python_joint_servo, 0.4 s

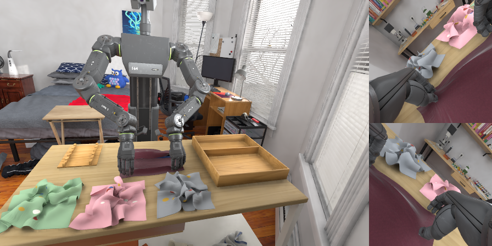R joints 49 20 -75 67 22 -53 62, 605 -90 22, -1 0 -100, 100 0 -1, 41, tips 12 13 105, 18 66 106, 3 66 106, -11 66 102, -23 68 92. L joints 50 19 -77 64 23 -51 62, 608 93 13, -1 1 -100, -100 0 1, 0, tips 13 -32 105, 18 -44 106, 4 -41 106, -11 -38 102, -23 -40 92. Torso joints 821. Base. Camera 1273 -71 499, -89 26 -37, 25 96 8
right.servo_j([0.863, 0.347, -1.316, 1.166, 0.390, -0.922, 1.074])
right.gripper.move(0.041)
right.move_thumb(0.012, 0.013, 0.105)
right.move_index(0.018, 0.066, 0.106)
right.move_middle(0.003, 0.066, 0.106)
right.move_ring(-0.011, 0.066, 0.102)
right.move_little(-0.023, 0.068, 0.092)
left.servo_j([0.870, 0.334, -1.342, 1.118, 0.393, -0.887, 1.082])
left.gripper.move(0.000)
left.move_thumb(0.013, -0.032, 0.105)
left.move_index(0.018, -0.044, 0.106)
left.move_middle(0.004, -0.041, 0.106)
left.move_ring(-0.011, -0.038, 0.102)
left.move_little(-0.023, -0.040, 0.092)
torso.move(0.821)
base.move(0.000, 0.000, 0.000)

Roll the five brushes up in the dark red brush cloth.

right.servo_j([0.866, 0.341, -1.315, 1.163, 0.392, -0.926, 1.072])
right.move_middle(0.003, 0.067, 0.105)
right.move_little(-0.023, 0.067, 0.092)
left.servo_j([0.868, 0.331, -1.343, 1.109, 0.394, -0.880, 1.080])
left.move_thumb(0.019, -0.074, 0.077)
left.move_index(0.015, -0.020, 0.093)
left.move_middle(0.005, -0.027, 0.098)
left.move_little(-0.023, -0.041, 0.092)
